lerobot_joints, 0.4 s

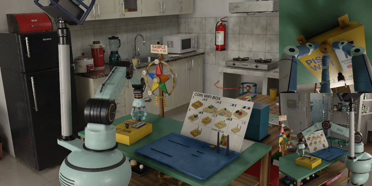R joints -30 60 57 -2 59 166, 566 332 88, -2 1 -100, -72 -69 0, 35, tips 0 -26 147, 21 12 147, -22 13 147. Torso joints 313. Base. Camera -834 -1096 804, 68 69 -26, 70 -71 -5
{"j1.pos": -29.5, "j2.pos": 60.1, "j3.pos": 57.3, "j4.pos": -1.6, "j5.pos": 58.9, "j6.pos": 166.3, "grip.pos": 24, "thumb_x.pos": 0.0, "thumb_y.pos": -26.1, "thumb_z.pos": 147.0, "index_x.pos": 21.5, "index_y.pos": 12.5, "index_z.pos": 146.7, "middle_x.pos": -21.9, "middle_y.pos": 12.7, "middle_z.pos": 146.9, "t1.pos": 312.6, "forward.pos": 0.0, "left.pos": 0.0, "turn_left.pos": 0.0}

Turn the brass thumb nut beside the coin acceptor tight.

{"j1.pos": -29.6, "j2.pos": 60.3, "j3.pos": 57.4, "j4.pos": -1.9, "j5.pos": 58.4, "j6.pos": 141.3, "grip.pos": 25, "thumb_x.pos": 0.0, "thumb_y.pos": -25.1, "thumb_z.pos": 146.7, "index_x.pos": 22.1, "index_y.pos": 13.1, "index_z.pos": 146.7, "middle_x.pos": -22.5, "middle_y.pos": 13.3, "middle_z.pos": 147.1, "t1.pos": 312.6, "forward.pos": -0.1, "left.pos": 0.1, "turn_left.pos": 0.0}
